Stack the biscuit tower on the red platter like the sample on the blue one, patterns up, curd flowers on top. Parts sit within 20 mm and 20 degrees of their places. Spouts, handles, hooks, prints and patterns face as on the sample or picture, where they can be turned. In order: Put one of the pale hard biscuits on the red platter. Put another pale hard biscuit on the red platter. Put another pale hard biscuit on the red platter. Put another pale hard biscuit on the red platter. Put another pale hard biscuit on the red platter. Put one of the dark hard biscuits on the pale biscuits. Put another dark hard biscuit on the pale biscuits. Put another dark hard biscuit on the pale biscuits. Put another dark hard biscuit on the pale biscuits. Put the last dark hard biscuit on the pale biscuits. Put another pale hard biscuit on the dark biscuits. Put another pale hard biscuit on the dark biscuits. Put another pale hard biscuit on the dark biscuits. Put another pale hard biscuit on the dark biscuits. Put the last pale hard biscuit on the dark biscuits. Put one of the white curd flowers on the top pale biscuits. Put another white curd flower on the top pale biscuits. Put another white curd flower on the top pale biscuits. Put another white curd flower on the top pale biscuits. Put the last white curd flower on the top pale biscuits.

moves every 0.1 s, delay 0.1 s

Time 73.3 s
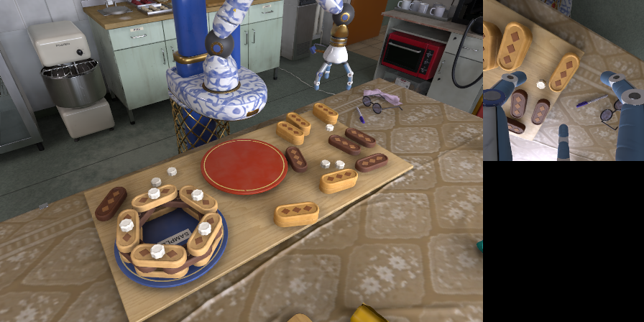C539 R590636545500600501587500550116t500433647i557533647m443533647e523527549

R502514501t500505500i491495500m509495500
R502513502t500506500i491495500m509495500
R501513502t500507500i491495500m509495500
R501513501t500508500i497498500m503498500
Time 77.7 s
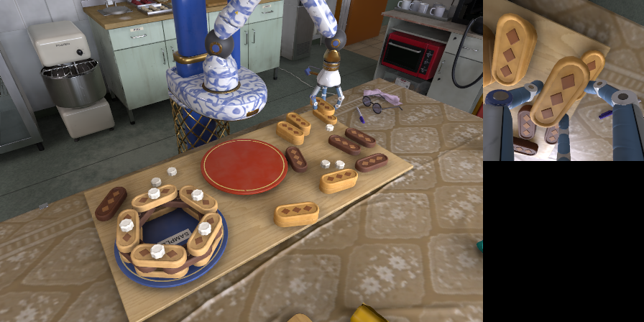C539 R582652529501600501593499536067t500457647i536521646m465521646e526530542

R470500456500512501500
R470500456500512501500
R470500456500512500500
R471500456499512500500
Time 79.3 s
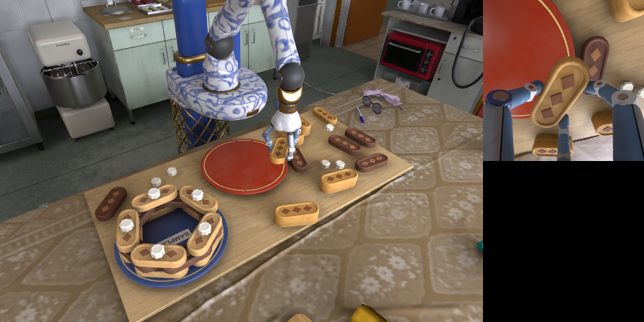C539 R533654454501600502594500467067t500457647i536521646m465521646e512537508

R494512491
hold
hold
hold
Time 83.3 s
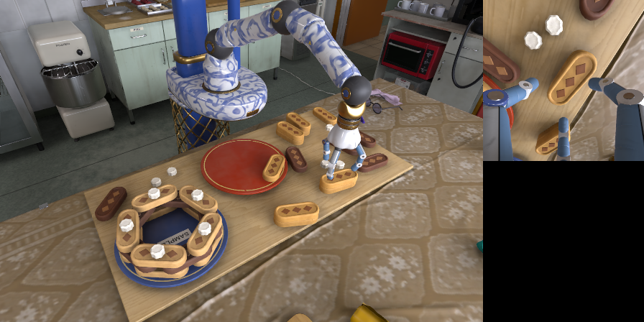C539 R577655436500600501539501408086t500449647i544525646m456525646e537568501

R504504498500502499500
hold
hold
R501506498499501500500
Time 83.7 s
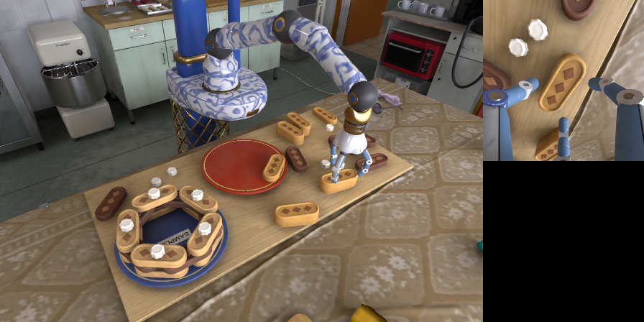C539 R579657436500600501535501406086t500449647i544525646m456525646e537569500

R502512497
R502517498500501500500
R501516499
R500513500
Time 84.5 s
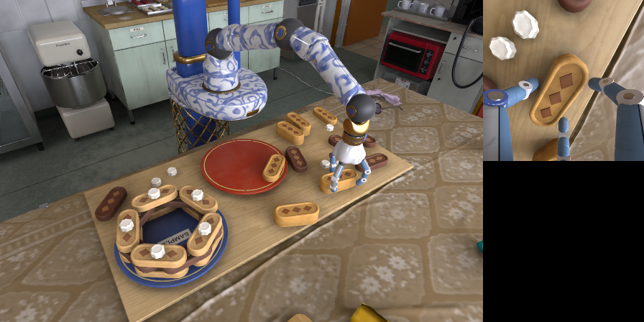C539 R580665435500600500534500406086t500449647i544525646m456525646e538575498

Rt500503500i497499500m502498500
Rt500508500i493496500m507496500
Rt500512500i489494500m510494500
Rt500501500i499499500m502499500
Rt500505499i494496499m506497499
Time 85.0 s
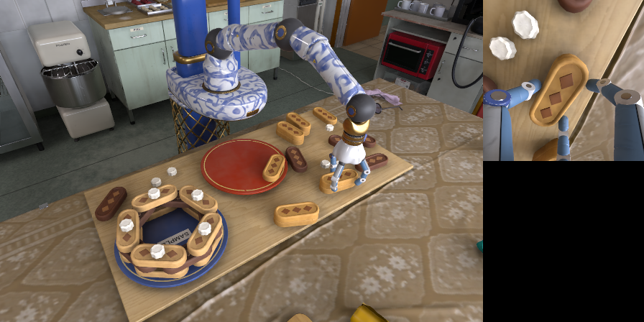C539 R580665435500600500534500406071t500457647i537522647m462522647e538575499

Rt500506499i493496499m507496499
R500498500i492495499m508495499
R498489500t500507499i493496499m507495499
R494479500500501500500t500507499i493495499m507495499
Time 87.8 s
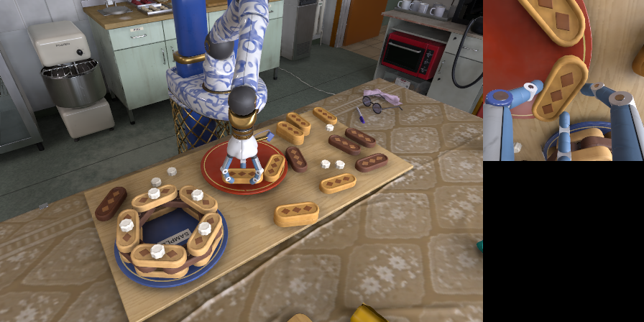C539 R502658431499600502494502400062t500457647i531520646m469520646e510547495

R502509497
R501511499502500501500
R500510500
R500507500
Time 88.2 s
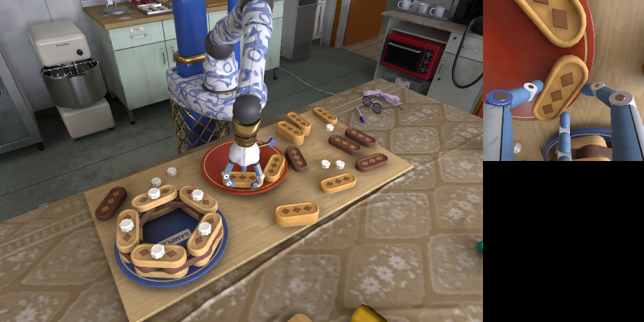C539 R503663431496600507494507400062t500457647i531520646m470520646e512552492

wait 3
Rt500505499i499497500m501497500
Rt500502500i500499500m500499500
Rt500499500i501500500m499500500
Rt500499500i501501500m499501500
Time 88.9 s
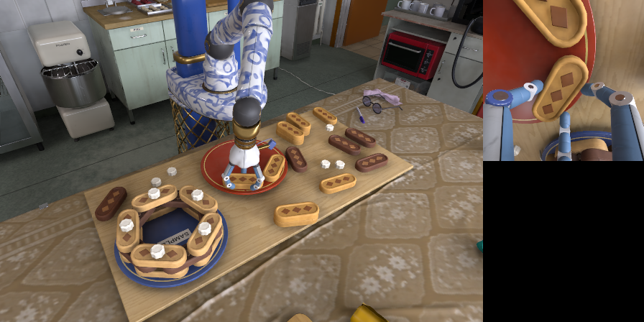C539 R503663431496600507494507400063t500456647i531521646m469521646e512553492

Rt500498500i502501500m498501500
Rt500498500i503501500m497501500
R500500500t500494500i507503500m493503500
Rt500493500i511504501m489504501
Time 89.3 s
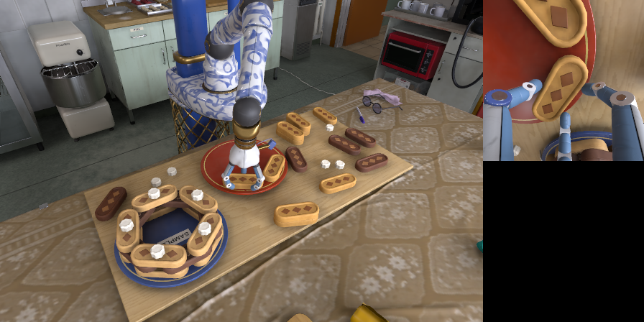C539 R503663431496600507494507400067t500454647i533522646m467522646e512553492

Rt500495500m490504501
R500500500t500499500
Ri503501500
Rm498500500
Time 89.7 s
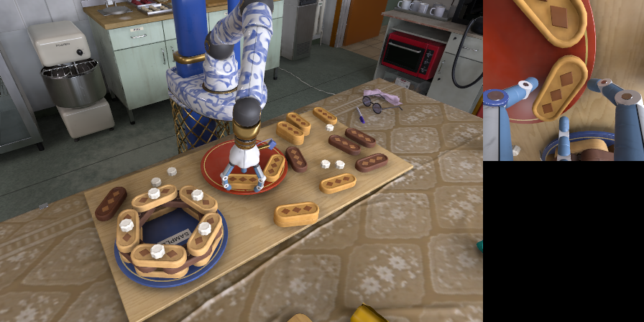C539 R503664431496600507494507400085t500449647i543525647m457526647e512553492

R501498500
R505488500i501500500
R513479501500498499500
R529480501499495499500
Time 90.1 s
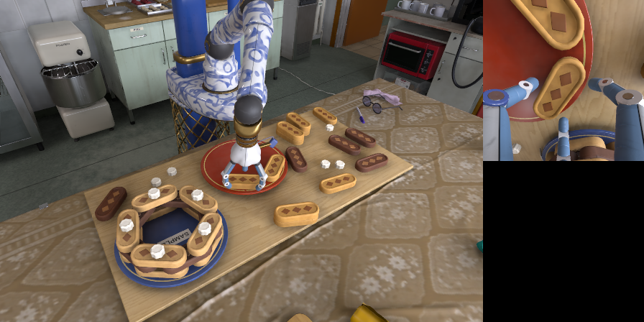C539 R507658431497600507496506400086t500449647i544526647m456525647e512550494

R545487502499493499500
R554494502499492499500
R556498502499491499500
R556500502499491499500
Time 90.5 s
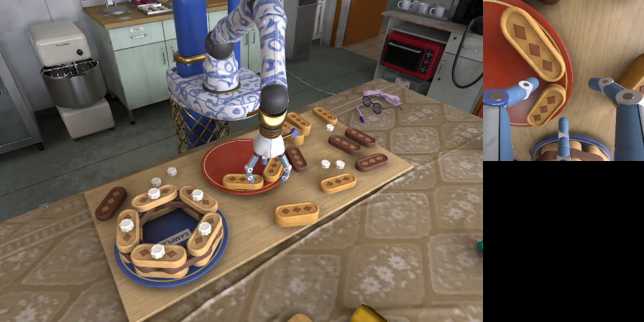C539 R526656432497600505506505400086t500449647i544526647m456525647e519551498

R556501502499491499500
R555501502498491498500
R556501502498491498500
R555501502498492498500
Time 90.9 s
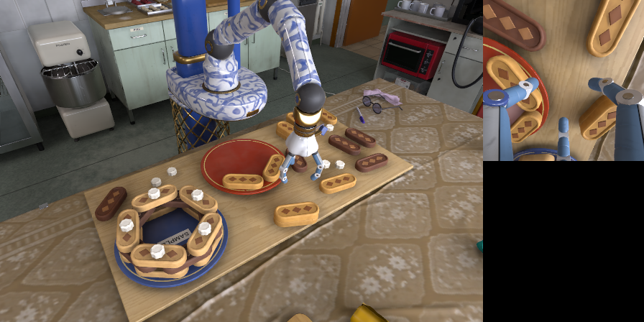C539 R550656433498600503519503402086t500449647i544526647m456525647e527556500

R555502502499492499500
R555503502499491499500e521526501
R553506501498491499500e520529500
R541512501498493499500e515527499
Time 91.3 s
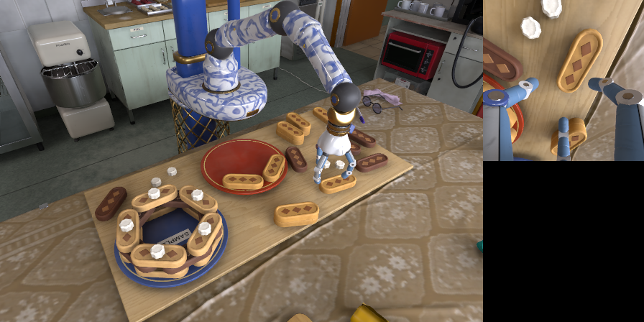C539 R575658435499600501533501406086t500449647i544526647m456525647e536567500

R527515501499496498500
R513511500
R505504500500499499500
hold
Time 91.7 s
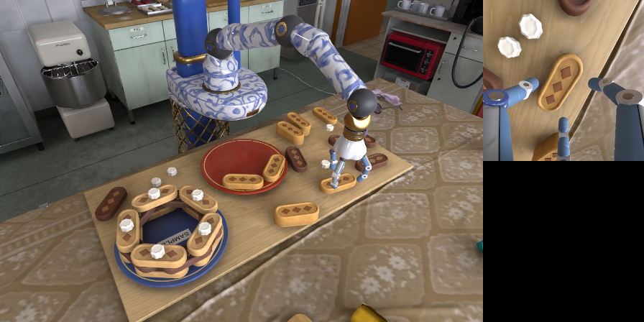C539 R580662435500600500535500406086t500449647i544526647m456525647e539573500

hold
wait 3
R500499499
hold
hold
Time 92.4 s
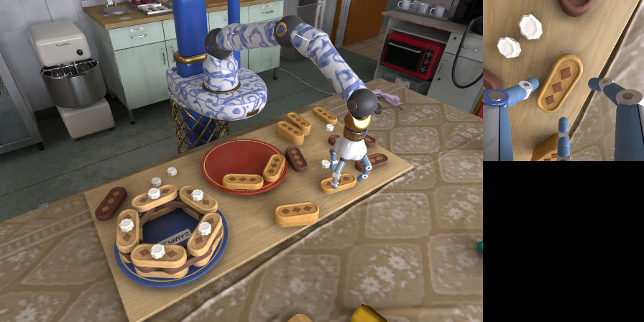C539 R580662435500600500536500407086t500449647i544526647m456525647e538573499

hold
R500506500500499500500
R500513500500498500500
R500517500
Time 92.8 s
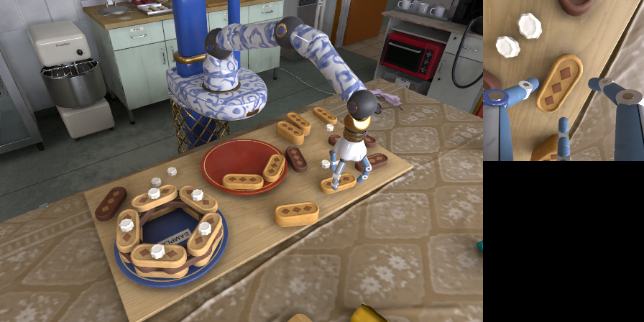C539 R580664435500600500537500407086t500449647i544526647m456525647e539575499

R500516500
R500513500
R500509500
hold
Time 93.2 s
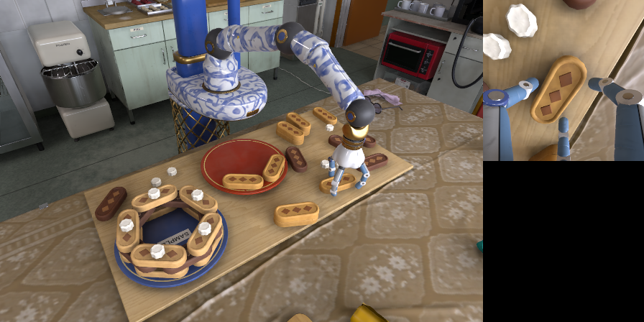C539 R580670435500600500537500407086t500449647i544526647m456525647e539578498

hold
hold
Rt500503500i498499500m502499500
Rt500508500i493496500m507496500
Rt500512500i490494500m510494500
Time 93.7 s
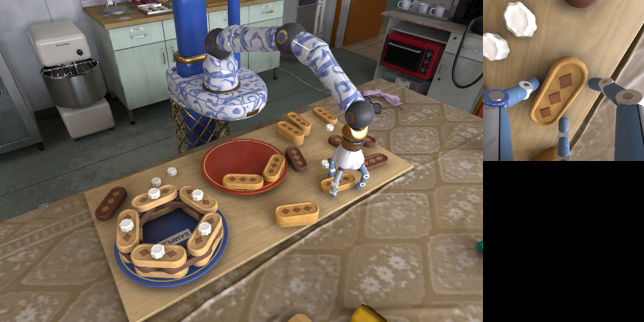C539 R580670435500600500537500407081t500452647i542525647m458525647e539578498

Rt500507500i494496500m506496500
Rt500504499i495497499m505497499
Rt500505498i493496498m507496498
R499498500
R499489500t500508499i493495499m507495499
R498477501
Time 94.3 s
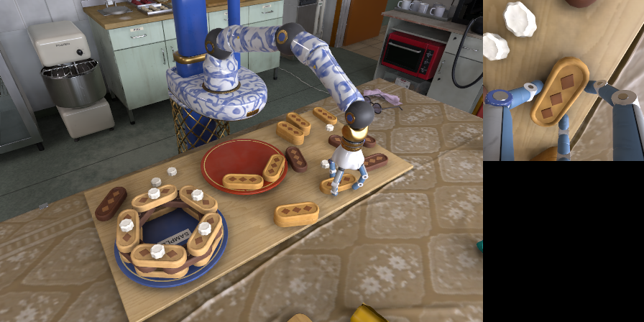C539 R580670435500600500537500407068t500457646i536521646m464521646e539577498

R489466506
R478462512500499500500t500507499
R466469519500498500500
R458480524500497501500
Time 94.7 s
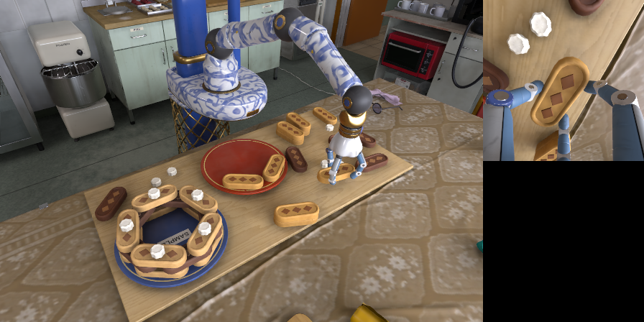C539 R574656438501600500538499408068t500458647i536521647m464521646e535560504

R454489526501497501500
R452494526501497501500
R451496526501497501500e481468517
R452497527501497501500
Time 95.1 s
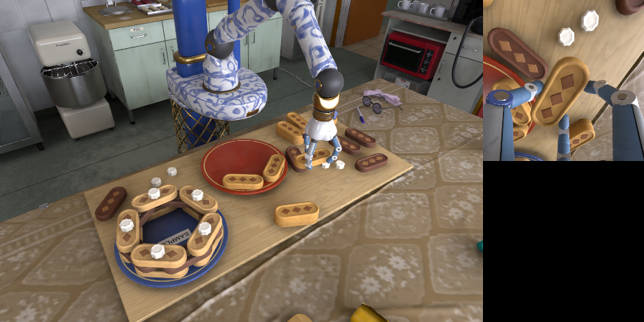C539 R552652449501600500543499410068t500458647i536521647m464521646e526543512

R452497527501497500500
R451497526501497500500
R451497526501497501500i495495499m506494499
R452497526500497501500
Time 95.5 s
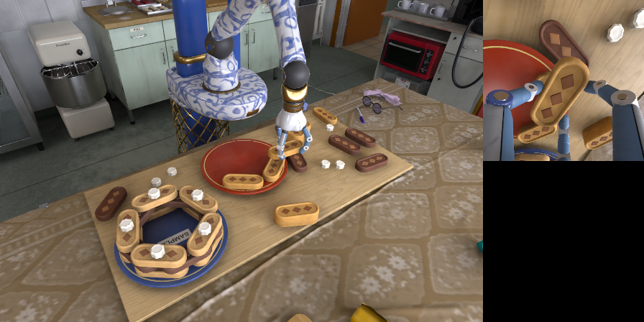C539 R532651460501600500547499411068t500458647i536521647m464521646e516532517

R452497526500497501500
R452497526501497501500
R452498526501497501500
R453499526501498501500
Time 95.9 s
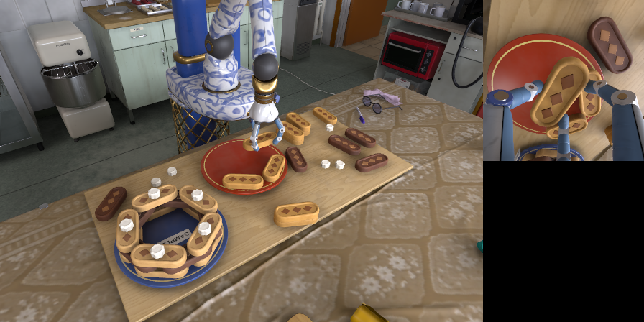C539 R514650469501600499550499413068t500458647i536521647m464521647e504525522

R453503526501498501500
R456509524501497500500
R468517517
R482522509
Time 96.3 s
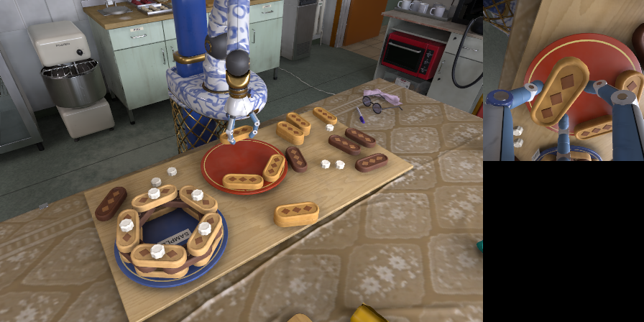C539 R494654480501600500553499415068t500457647i536521647m464521647e495522523

R494516503
R499505501500500501500
hold
R500499500
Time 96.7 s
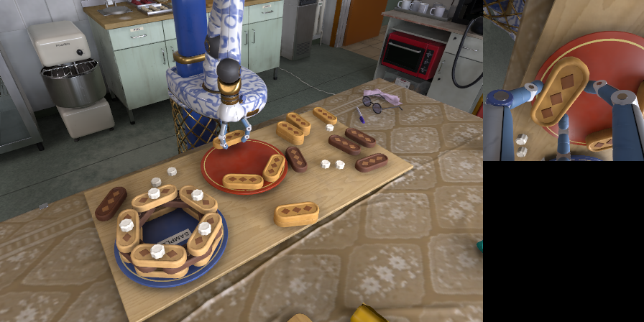C539 R492658481500600500553500415068t500457647i536521647m464521647e496524520

hold
R498503499500499500500
R498507499i495494499m505494499
R498512499
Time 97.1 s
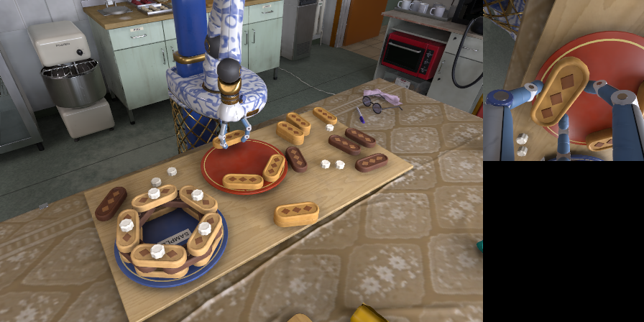C539 R492659480500600500554500416068t500457647i536521647m464521647e496525518

R499514500
R500512500
R500508500
R500504500
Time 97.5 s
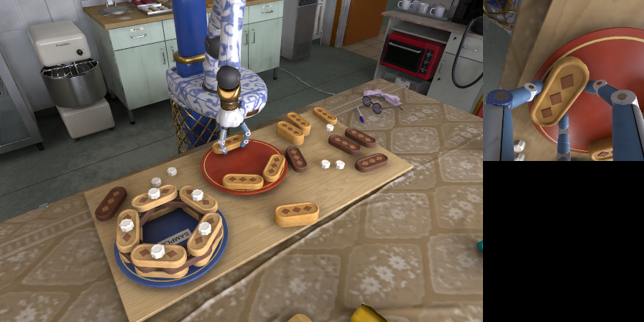C539 R492664480500600500554500416068t500457647i536521647m464521647e496527513

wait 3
Rt500503499i498497499m502497499
Rt500499500i499500500m501500500
Ri501501500m499501500
Rt500499500i502501500m498501500
Rt500499500i503501500m497501500
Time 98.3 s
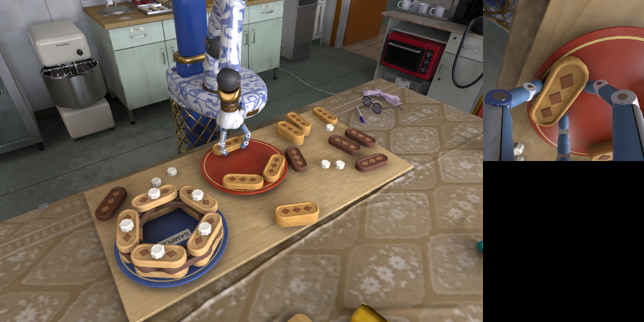C539 R492665480500600500554500416071t500455647i537522647m463522647e496528513

Rt500497500i503501500m497501500
Rt500493500i507504500m493504500
Rt500495500
hold
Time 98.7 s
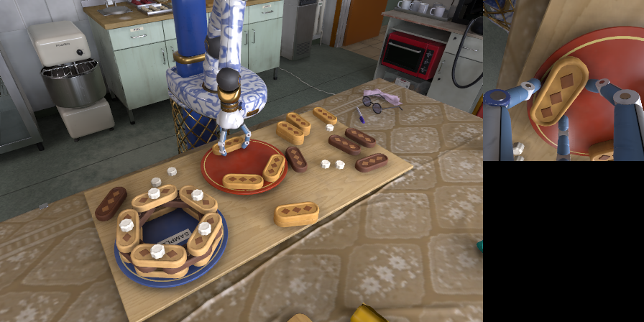C539 R492665480500600500554500416084t500449647i543525647m457525647e496527513

Rm498501500
R501493500500499500500
R503481501500498500500
R513474504500495500500
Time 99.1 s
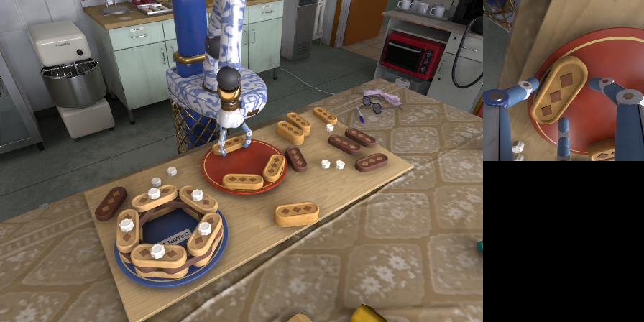C539 R493660480500600500556500417086t500449647i544525647m456525647e496526516

R530475508500489500500
R543483512500484500500
R548491514500482500500
R549496515501482500500
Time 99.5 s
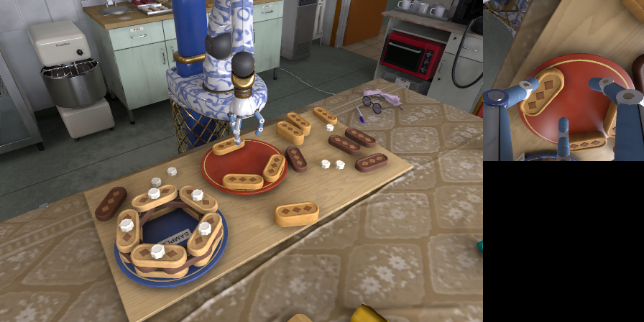C539 R508654485500600499571500429086t500449647i544526647m456525647e499522527

R550498516501482500500e519502512
R549500518500481500500
R548500520500481499500
R546500521500482499500
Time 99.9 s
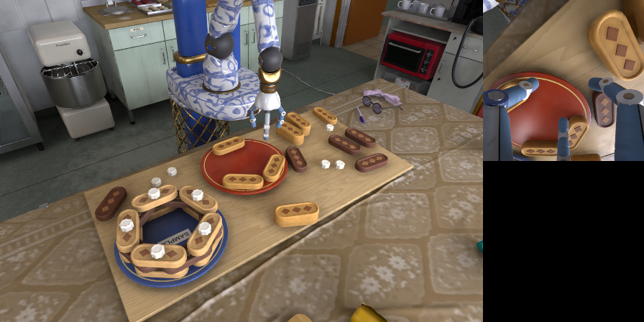C539 R531653494500600500589500454086t500449647i544526647m456525647e507522532

R545500523500482499500
R545500525500482500500
R544500526501482499500
R543500528501481499500
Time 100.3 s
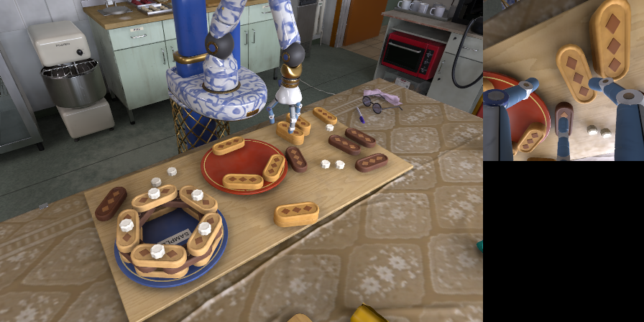C539 R547654504499600500597500475086t500449647i544526647m456525647e514524536

R542500530500481499500
R541500531500482500500
R540500533500482500500
R539500534501482499500
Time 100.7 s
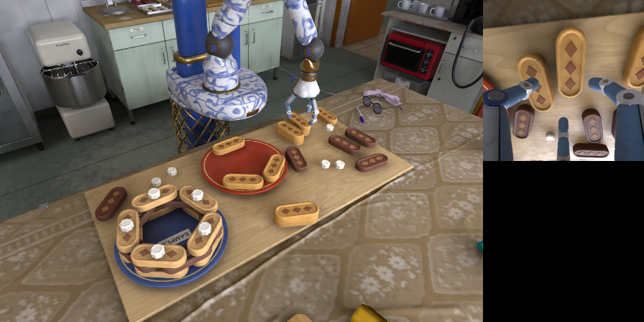C539 R566654519499600499600501506086t500449647i544526647m456525647e521526541

R538500535501481499500
R537500535500481499500
R536500536500482499500
R535502537500482500500e519511514
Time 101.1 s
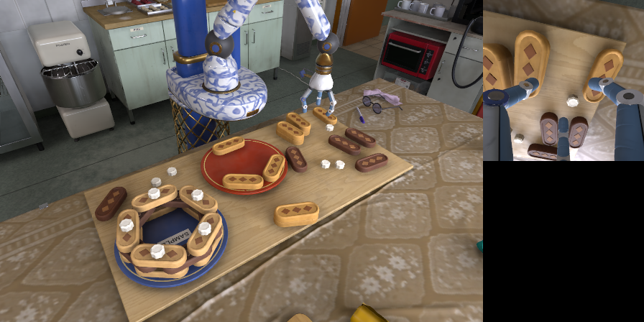C539 R580654532500600500596500529086t500449647i544526647m456525647e527530545

R535506537500482500500e522514514
R530513531501485499500e522516510
R519521519501490499500
R509520509
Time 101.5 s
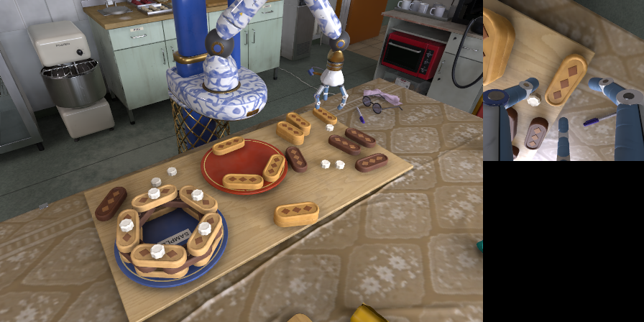C539 R592659545499600500587500549086t500449647i544526647m456525647e537537550

hold
hold
hold
R500500499500499500500
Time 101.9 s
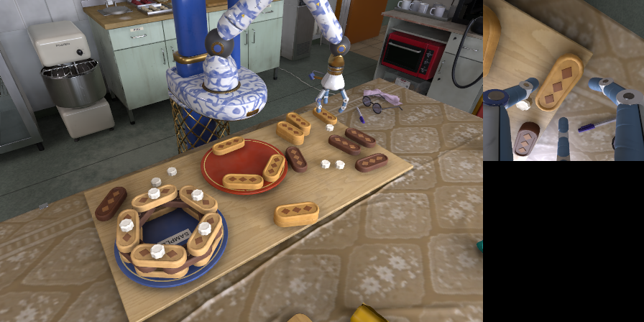C539 R592662546500600500587500550086t500449647i544526647m456525647e538538550

R500501500500500500500
R500506500500502500500
R499512499500504500500
R500516499
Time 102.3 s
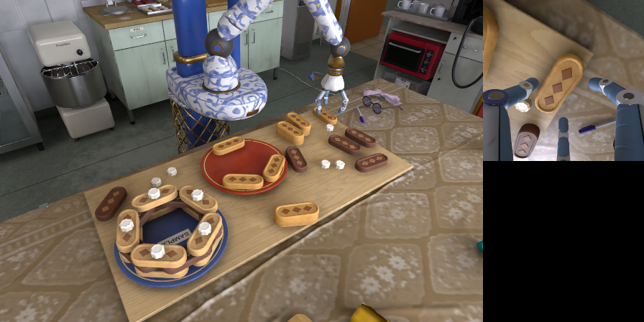C539 R592665546500600500588500547086t500449647i544526647m456525647e540539550

R500517500
R500513500
R499509500
R499504500
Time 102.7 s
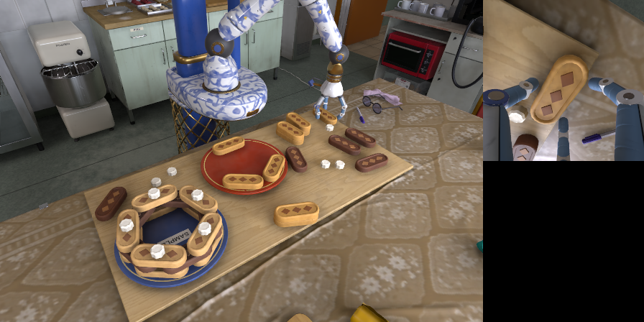C539 R592670546500600500588500547086t500449647i544526647m456525647e543543549

R500501500500501500500
hold
hold
Rt500503500i498499500m503499500
Rt500508500i493496500m507496500
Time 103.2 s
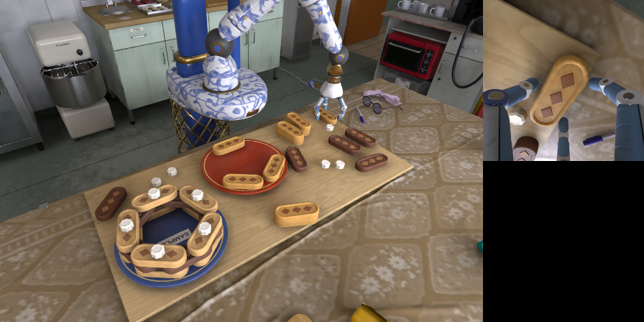C539 R592670546500600500589500546085t500450647i544525647m456525647e543543550

Rt500512500i490494500m510494500
Rt500510500i490494500m510494500
Rt500502499i497498499m503498499
Rt500504499i495497499m506497499
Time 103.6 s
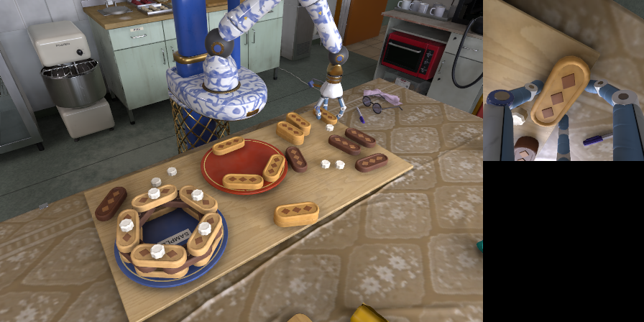C539 R592670546500600500589500546070t500457647i537522646m463522647e543543550

R500498500
R500487500t500508499i493495499m508495499
R498475499m507495499
R491463493500498500500i493495499
R483458484500497500500
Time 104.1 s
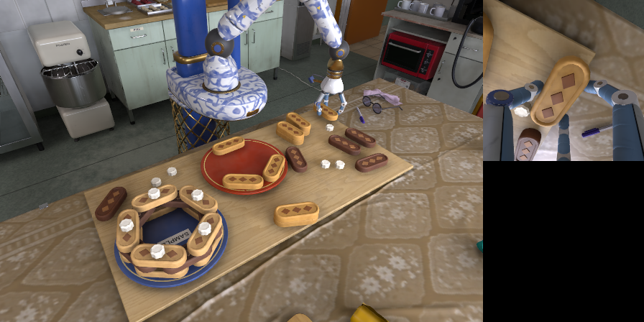C539 R590659544500600500588500548068t500458647i536521646m464522647e537537549

R471466474500495500500m506495499
R463479468500494500500
R459491464500493501500
R457497463500493501500
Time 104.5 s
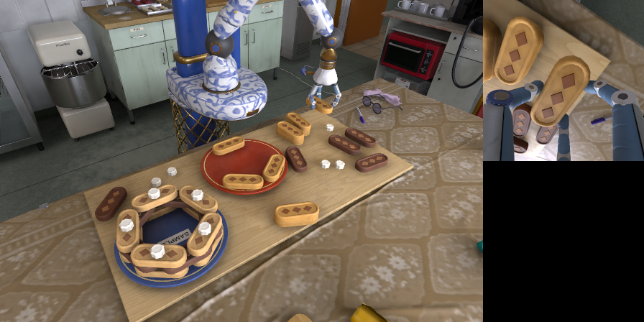C539 R575651530501600500583499555068t500458647i536521647m464521647e524528543

R457500462500493501500
R457500463500493501500
R457500463500493501500
R457500463500493501500m506494499
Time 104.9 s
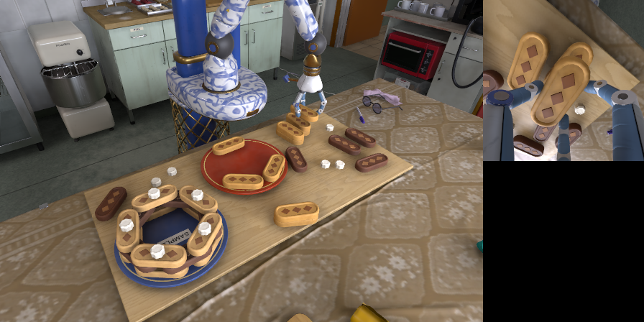C539 R559651516500600501578499563068t500458647i536521647m464521647e514524536

R457500462499493500500
R457501462499493500500
R457501463500494501500
R457501463500494501500
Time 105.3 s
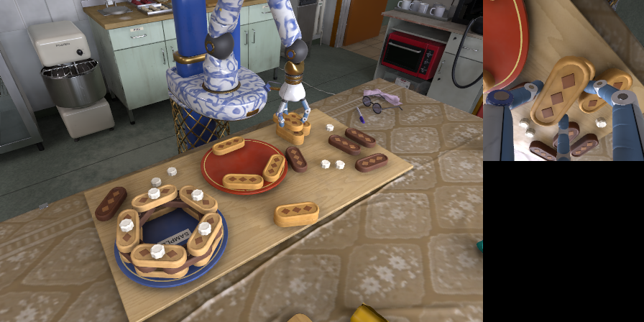C539 R539652498501600501571499571068t500458647i536521647m464521647e505522530

R457503463500493501500e487501486
R459506465499493501500
R469513473499495501500
R480517482499497500500
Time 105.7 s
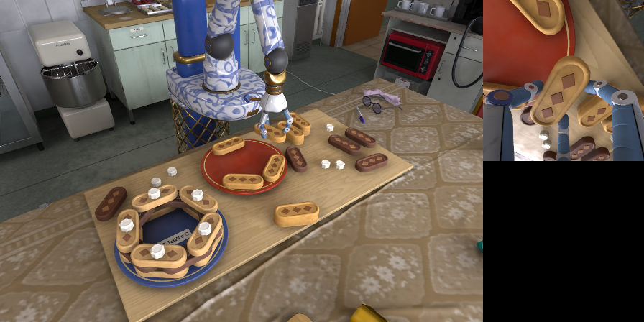C539 R525655485500600500565500576068t500458647i536521647m464521647e500524522

R491512491500498500500
hold
Ri495494499
R500499501499500501500
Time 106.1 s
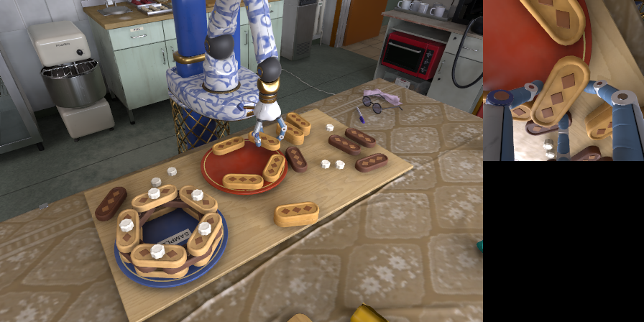C539 R523658483500600500563499577068t500458647i536521647m464521647e501526519

hold
hold
R499509500
R499517500
